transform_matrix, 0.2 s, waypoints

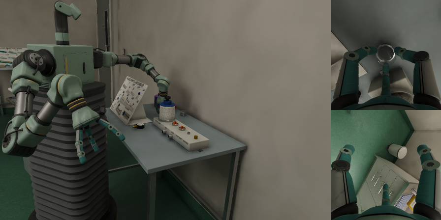R 504 -349 189, 53 0 -85, 70 -56 44, 142, tips 0 -82 147, 71 41 147, -71 41 147. L 380 535 44, -7 19 -98, 65 75 10, 45, tips 0 30 146, 27 -16 146, -27 -15 146. Base. Camera 951 -920 547, -34 89 -29, 93 37 5
right matrix: 0.479 0.700 0.530 0.504 0.826 -0.564 0.000 -0.349 0.299 0.437 -0.848 0.189; gripper: 0.142; thumb: 0.000 -0.082 0.147; index: 0.071 0.041 0.147; middle: -0.071 0.041 0.147
left matrix: -0.756 0.650 -0.071 0.380 0.629 0.753 0.194 0.535 0.179 0.102 -0.978 0.044; gripper: 0.045; thumb: 0.000 0.030 0.146; index: 0.027 -0.016 0.146; middle: -0.027 -0.015 0.146
base: 0.000 0.000 0.000

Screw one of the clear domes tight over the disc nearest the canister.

right matrix: 0.479 0.700 0.530 0.504 0.825 -0.565 0.002 -0.349 0.300 0.436 -0.848 0.190
left matrix: -0.763 0.643 -0.067 0.397 0.624 0.759 0.187 0.540 0.171 0.101 -0.980 0.075; gripper: 0.030; thumb: 0.000 0.019 0.143; index: 0.014 -0.008 0.141; middle: -0.014 -0.008 0.141
